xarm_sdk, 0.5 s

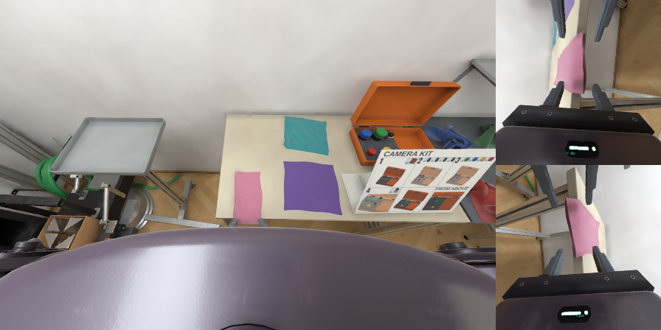R 239 -53 3, 85 40 -33, 36 -1 93, 55. L 240 54 -2, 85 -42 -33, -36 0 -93, 55. Base. Head 0 60. Camera 117 0 727, 50 0 -87, 0 -100 0
right.set_servo_cartesian([239.1, -53.0, 3.4, 109.3, -8.6, 112.2])
right.set_gripper_position(423)
left.set_servo_cartesian([239.8, 54.3, -2.1, -109.6, -8.7, -113.0])
left.set_gripper_position(426)
base.move(0.0, 0.0, 0.0)
head.move(0.1, 60.2)

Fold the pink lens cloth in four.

right.set_servo_cartesian([259.6, -44.3, 3.6, 109.4, -8.6, 112.2])
right.set_gripper_position(369)
left.set_servo_cartesian([261.4, 44.7, -2.1, -109.5, -8.7, -113.0])
left.set_gripper_position(364)
base.move(0.0, -0.1, 0.0)
